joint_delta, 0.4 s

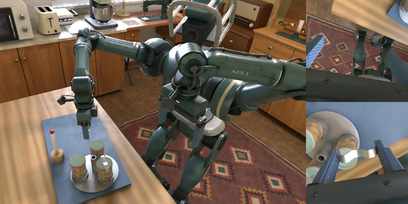R joints 110 33 -110 96 -74 79 95, 475 -137 155, 0 0 -100, -58 -81 0, 63. L joints -24 139 50 96 135 -97 40, 398 242 385, 0 0 -100, 0 -100 0, 110. Torso joints 341. Base. Camera 798 526 818, -58 -57 -58, -73 68 7

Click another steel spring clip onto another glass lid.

R490430515481508490392489 L500500500500500500500500 B500500500
